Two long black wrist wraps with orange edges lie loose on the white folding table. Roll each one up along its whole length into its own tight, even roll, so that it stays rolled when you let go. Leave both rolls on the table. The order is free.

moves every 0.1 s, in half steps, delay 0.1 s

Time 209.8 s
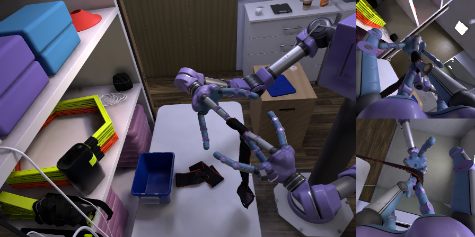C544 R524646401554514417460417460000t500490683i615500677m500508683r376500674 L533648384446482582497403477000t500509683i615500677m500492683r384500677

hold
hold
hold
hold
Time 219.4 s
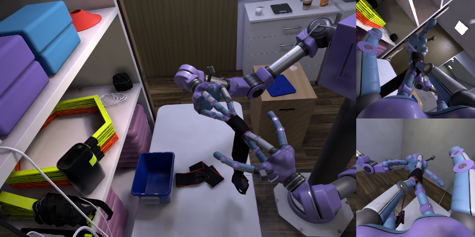C544 R524643401554513417425553460000t500490683i615500677m500508683r376500674 L533648384446482582497403477000t500509683i615500677m500492683r384500677

hold
hold
hold
hold
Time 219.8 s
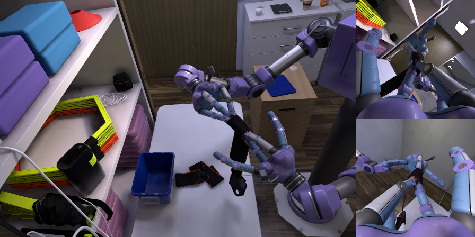C544 R524643401554513417425553460000t500490683i615500677m500508683r376500674 L533648384446482582497403477000t500509683i615500677m500492683r384500677

hold
hold
hold
hold
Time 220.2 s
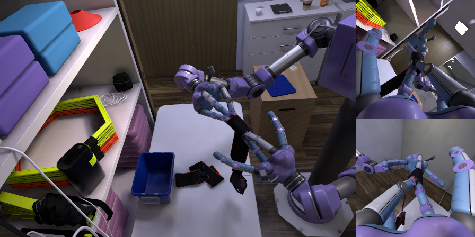C544 R524643401554513417425553460000t500490683i615500677m500508683r376500674 L533648384446482582497403477000t500509683i615500677m500492683r384500677

hold
hold
hold
hold
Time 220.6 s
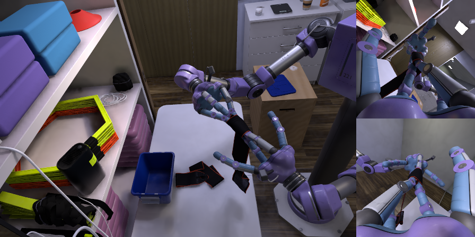C544 R524643401554513417425553460000t500490683i615500677m500508683r376500674 L533648384446482582497403477000t500509683i615500677m500492683r384500677

hold
hold
R502500498m500482491r497500498
R506498496t500511494i507500497m500487494
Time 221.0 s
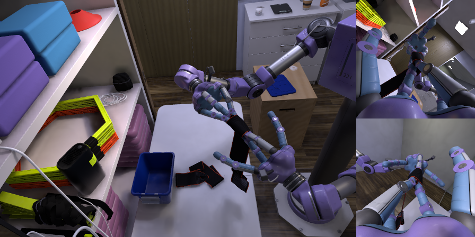C544 R524643401554513417425553460000t500490683i615500677m500508683r376500674 L533648384446482582497403477000t500509683i615500677m500492683r384500677

R508498497t500501496i519500490m500499498r488500492
R506498500t500495496i522500487m500503495r480500485
R506496500t500494496m500512498r482500487
R506496500t500492497i512500491m500517499
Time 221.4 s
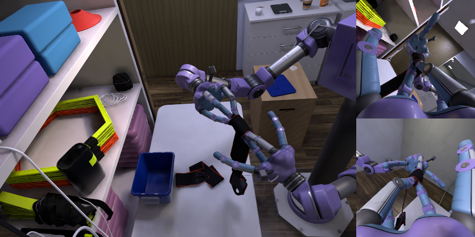C544 R525643401554513417425553460001t500488680i634500667m500509680r365500667 L533648385446482582497403477000t500509683i615500677m500492683r384500677

R506498500t500493499i510500492m500512498r494500495
R504500500502500496500t500494500m500508497r495500496
R502498498511502485500m500500497r495500495
R498496498520504470500t500503499i500500499m500492498r497500497
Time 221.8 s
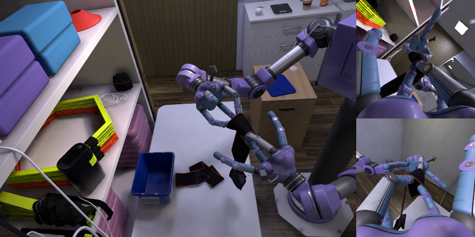C544 R526642400554513417426555461021t500481678i645500659m500522677r357500661 L533648384446482582497403477000t500509683i615500677m500492683r384500677

R496492496532508451500t500507498i495500504m500487497r503500503
R494492494541510437500t500507498i491500508m500488497r508500506
R491492493545512430500i492500506
R491496493543512432500i494500505r508500506
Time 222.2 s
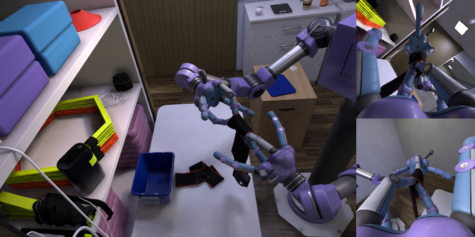C544 R525641399554514417452586483003t500487676i637500666m500510674r361500663 L533648384446482582497403477000t500509683i615500677m500492683r384500677

R492496495536510445500i495500504r508500505
R494498496527506460500i493500505r508500505
R498498498514504479500i495500503r508500505
Ri498500501r508500505
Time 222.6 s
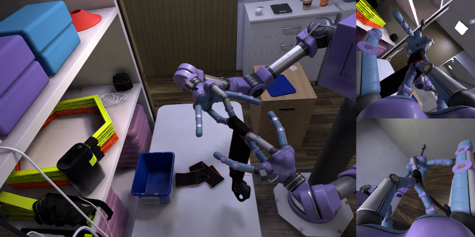C544 R524640398554514417486599507000t500488675i629500671m500508673r370500669 L533648384446482582497403477000t500509683i615500677m500492683r384500677

Rr508500505
Rr509500504
Rr508500504
Rr506500503
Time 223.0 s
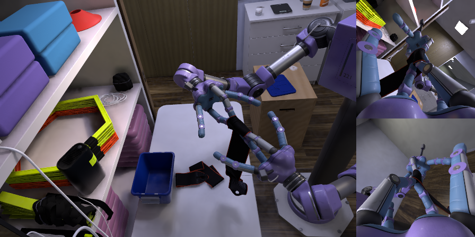C544 R524640398554514417487599508000t500488675i624500674m500508673r380500675 L533648384446482582497403477000t500509683i615500677m500492683r384500677

hold
hold
hold
hold
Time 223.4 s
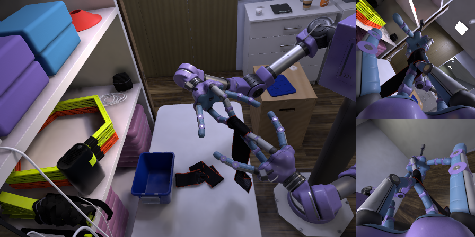C544 R524640398554514417487599508000t500488675i624500674m500508673r384500677 L533648384446482582497403477000t500509683i615500677m500492683r384500677

hold
hold
hold
hold
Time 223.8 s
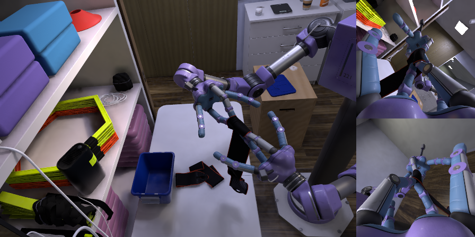C544 R524640398554514417487599508000t500488675i624500674m500508673r384500677 L533648384446482582497403477000t500509683i615500677m500492683r384500677

hold
hold
hold
hold
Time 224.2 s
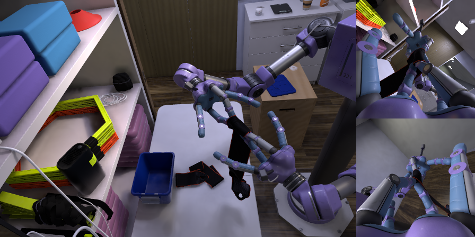C544 R524640398554514417487599508000t500488675i624500674m500508673r384500677 L533648384446482582497403477000t500509683i615500677m500492683r384500677

hold
hold
hold
hold
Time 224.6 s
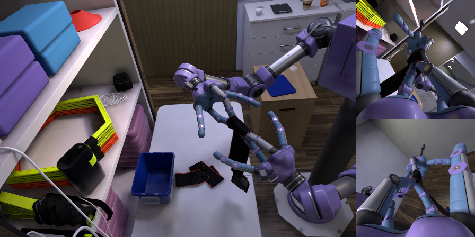C544 R524640398554514417487599508000t500488675i624500674m500508673r384500677 L533648384446482582497403477000t500509683i615500677m500492683r384500677

hold
hold
hold
hold
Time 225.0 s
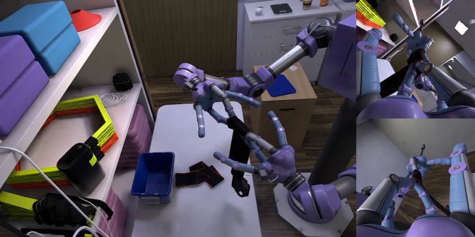C544 R524640398554514417487599508000t500488675i624500674m500508673r384500677 L533648384446482582497403477000t500509683i615500677m500492683r384500677

hold
hold
hold
hold
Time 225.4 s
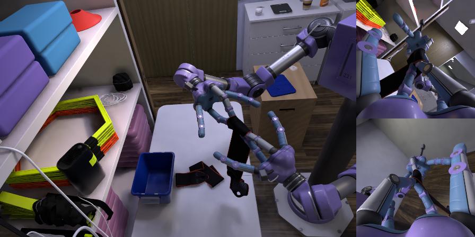C544 R524640398554514417487599508000t500488675i624500674m500508673r384500677 L533648384446482582497403477000t500509683i615500677m500492683r384500677

hold
hold
hold
hold
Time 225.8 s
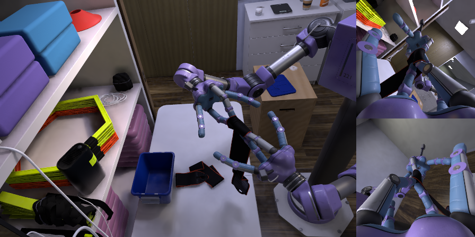C544 R524640398554514417487599508000t500488675i624500674m500508673r384500677 L533648384446482582497403477000t500509683i615500677m500492683r384500677

hold
hold
hold
hold
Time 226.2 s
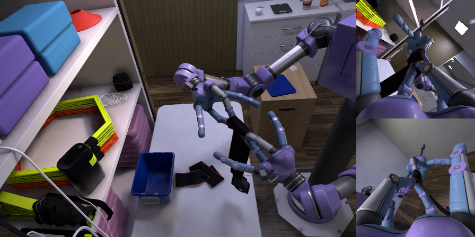C544 R524640398554514417487599508000t500488675i624500674m500508673r384500677 L533648384446482582497403477000t500509683i615500677m500492683r384500677

hold
hold
hold
hold
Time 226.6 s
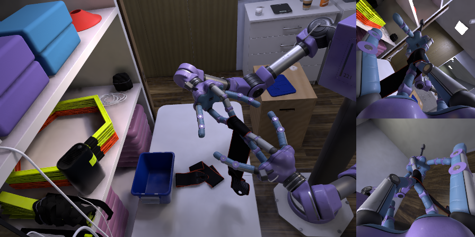C544 R524640398554514417487599508000t500488675i624500674m500508673r384500677 L533648384446482582497403477000t500509683i615500677m500492683r384500677

hold
hold
hold
hold
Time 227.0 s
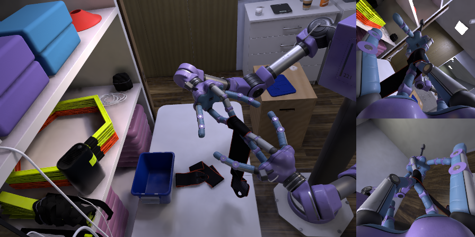C544 R524640398554514417487599508000t500488675i624500674m500508673r384500677 L533648384446482582497403477000t500509683i615500677m500492683r384500677

hold
hold
hold
hold
